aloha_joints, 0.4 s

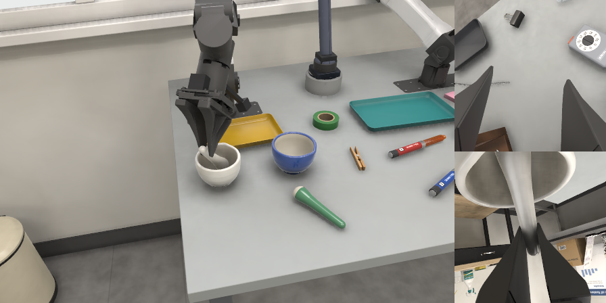R joints -8 -25 139 23 105 21, 345 -371 898, 62 -35 -70, 55 83 7, 15. L joints -25 -61 157 37 70 118, 293 305 927, 76 -2 -65, -47 -71 -53, 75. Camera 870 -401 1289, -79 10 -60, 17 98 -6
[-0.441, -1.059, 2.746, 0.652, 1.220, 2.054, 1.00, -0.144, -0.444, 2.418, 0.408, 1.833, 0.361, 0.20]

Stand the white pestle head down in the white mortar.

[-0.441, -1.059, 2.746, 0.652, 1.220, 2.054, 1.00, -0.143, -0.444, 2.434, 0.391, 1.833, 0.361, 0.06]
